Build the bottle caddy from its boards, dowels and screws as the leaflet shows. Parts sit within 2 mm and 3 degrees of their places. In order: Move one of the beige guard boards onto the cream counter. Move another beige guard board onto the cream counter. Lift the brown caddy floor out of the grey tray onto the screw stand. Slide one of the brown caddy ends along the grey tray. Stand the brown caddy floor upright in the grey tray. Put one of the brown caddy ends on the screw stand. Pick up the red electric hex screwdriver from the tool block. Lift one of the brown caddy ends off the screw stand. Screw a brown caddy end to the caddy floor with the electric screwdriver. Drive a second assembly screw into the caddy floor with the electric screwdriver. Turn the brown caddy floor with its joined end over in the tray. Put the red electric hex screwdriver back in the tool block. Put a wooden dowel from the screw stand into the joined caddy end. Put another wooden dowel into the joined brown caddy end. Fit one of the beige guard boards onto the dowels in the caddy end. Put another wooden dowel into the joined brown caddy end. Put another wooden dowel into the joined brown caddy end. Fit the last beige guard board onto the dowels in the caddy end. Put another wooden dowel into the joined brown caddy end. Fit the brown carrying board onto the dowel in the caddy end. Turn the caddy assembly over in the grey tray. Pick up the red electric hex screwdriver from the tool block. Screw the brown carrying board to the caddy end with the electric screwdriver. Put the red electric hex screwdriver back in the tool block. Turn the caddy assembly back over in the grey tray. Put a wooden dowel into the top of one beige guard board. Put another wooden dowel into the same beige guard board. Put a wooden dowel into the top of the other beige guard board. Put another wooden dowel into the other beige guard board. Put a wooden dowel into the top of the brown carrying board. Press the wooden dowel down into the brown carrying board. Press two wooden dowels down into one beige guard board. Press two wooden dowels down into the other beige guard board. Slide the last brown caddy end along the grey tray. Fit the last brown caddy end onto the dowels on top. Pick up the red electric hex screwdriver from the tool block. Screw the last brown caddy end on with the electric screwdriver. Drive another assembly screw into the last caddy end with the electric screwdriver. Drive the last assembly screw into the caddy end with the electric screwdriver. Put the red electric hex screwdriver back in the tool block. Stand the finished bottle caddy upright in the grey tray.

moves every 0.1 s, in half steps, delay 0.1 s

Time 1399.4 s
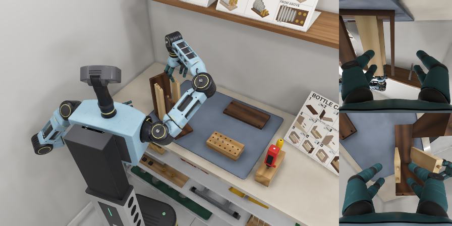C545 R496742562501600501412501453058t518462631i519537631m481536631r481464631e526706494 L429794556585500553447500585086t519551631i519449631m481449631r481551631e317782489

R604472453506538488500
R616472449508542488500e534498432
R626478447510544486500
R632484443512544488500
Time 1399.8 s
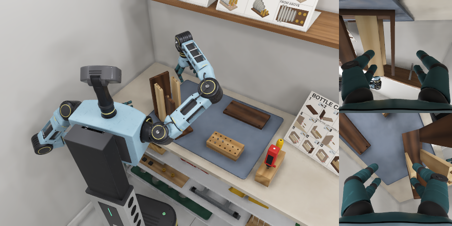C545 R513738556507600504404508472070t518457631i519543631m481542631r481458631e532706484 L429794556585500553447500585086t519551631i519449631m481449631r481551631e317782490

R634490441512544488500
R636496441512544488500
R636498441512544488500
R636500441514544488500
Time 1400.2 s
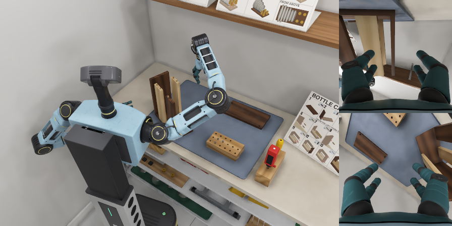C545 R536736546515598509401515498070t518457631i519543631m481543631r481458631e538709471 L429794556585500553447500585086t519551631i519449631m481449631r481551631e317782489

R636500441514544488500
R636500441514544488500e514526446
R636500441516544488500e510522452
R634500441516542488500
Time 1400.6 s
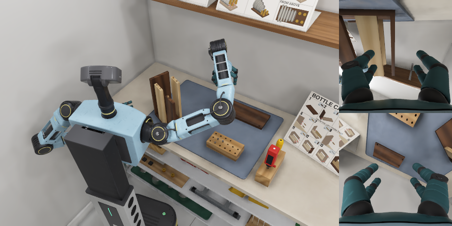C545 R559736537524596512405520525070t518457631i519543631m481543631r481457631e542715461 L429794556585500553447500585086t519551631i519449631m481449631r481551631e317782489

R634504441518542488500
R634510443520544488500
R626534445522544488500
R616560449524546490500
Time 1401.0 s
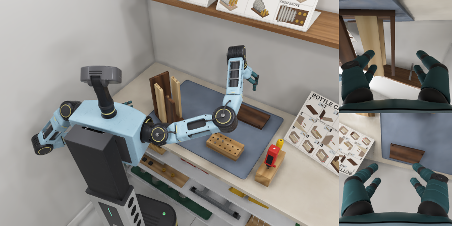C545 R583737527532594515416521550070t518457631i519543631m481543631r481457631e543719454 L429794556585500553447500585086t519551631i519449631m481449631r481551631e317782489

R600590455526544490500
R586608461526542490500
R572618465526540492500
R564616470526538492500
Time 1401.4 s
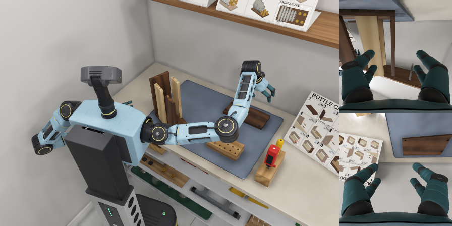C545 R602750520541589519433516572070t518457631i519543631m481543631r481457631e544727447 L429794556585500553447500585086t519551631i519449631m481449631r481551631e317782489

R558606472524534492500
R552596476522530494500
R542580480518526494500
R534566482516522496500
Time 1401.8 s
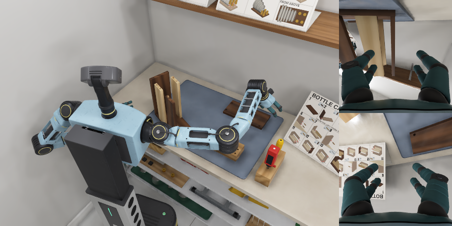C545 R613769516548585521450507586070t518457631i519543631m481543631r481457631e544735441 L429794556585500553447500585086t519551631i519449631m481449631r481551631e317782489

R526550486512516496500
R518536490508512496500
R510520494
hold
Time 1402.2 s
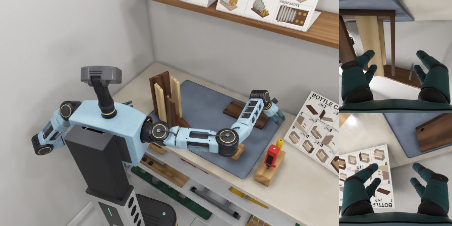C545 R618779513552582522460501592070t518457631i519543631m481543631r481457631e544737440 L429794556585500553447500585086t519551631i519449631m481449631r481551631e317782489

R498502498502500500500
hold
hold
hold
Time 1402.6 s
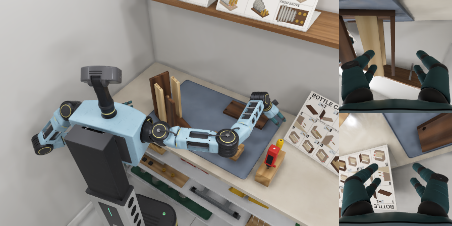C545 R619780513553582522461500592070t518457631i519543631m481543631r481457631e544737440 L429794556585500553447500585086t519551631i519449631m481449631r481551631e317782489

hold
hold
R496496500
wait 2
B498498503
B493491514
B486482528
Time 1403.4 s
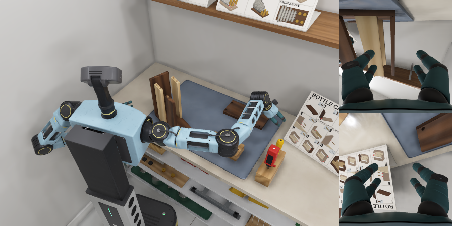C545 R619780514553582523460500592070t518457631i519543631m481543631r481457631e544737440 L429794556585500553447500585086t519551631i519449631m481449631r481551631e317782489

B480472543
B474464555
B470458564
B467454570
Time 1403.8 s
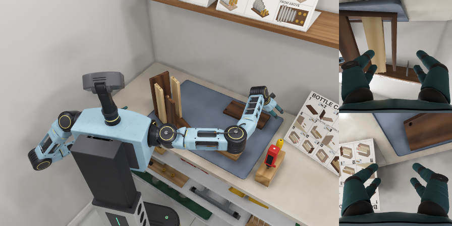C545 R618780528549582530448500585070t518457631i519543631m481543631r481457631e553737443 L425794543576500564436500576086t519551631i519449631m481449631r481551631e322782466

B466452573
B466452573
B468454569
R498498500 B471459562
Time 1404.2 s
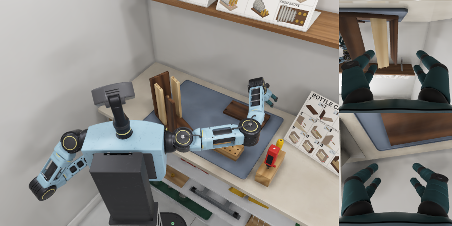C545 R614780549541582540431500572070t518457631i519543631m481543631r481457631e568737453 L422794522561500579421500561086t519551631i519449631m481449631r481551631e338782425

B475466552
B481475540
B488484526
B495493511
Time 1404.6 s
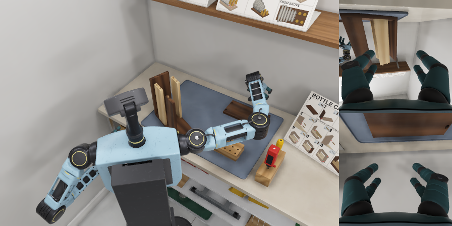C545 R610780563535582545421499562070t518457631i519543631m481543631r481457631e578737462 L423794508549500587413500549086t519551631i519449631m481449631r481551631e355782398

hold
hold
hold
hold
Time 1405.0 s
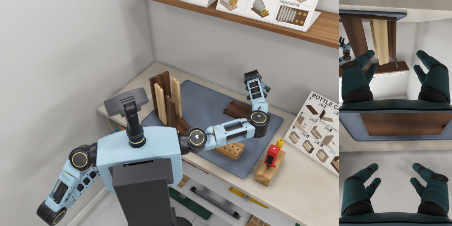C545 R608780564535582545421500561070t518457631i519543631m481543631r481457631e579737463 L422794508548500588412500548086t519551631i519449631m481449631r481551631e357782395

hold
hold
hold
hold
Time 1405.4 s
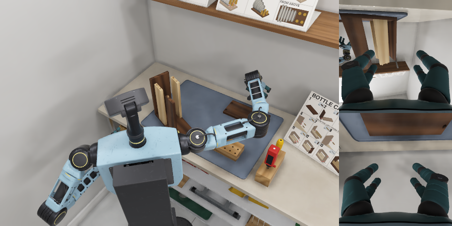C545 R609780564535582545421500561070t518457631i519543631m481543631r481457631e579737463 L423794508548500588412500548086t519551631i519449631m481449631r481551631e357782395

R498516508
R498538520
R496560534
R496572542
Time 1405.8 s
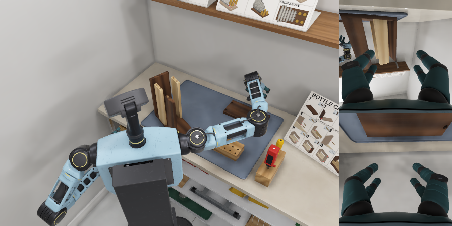C545 R609784566535582545421500561070t518457631i519543631m481543631r481457631e579737465 L423794508548500588412500548086t519551631i519449631m481449631r481551631e357782395

R494576546
R494576544
R494568536500498498500
R496556528
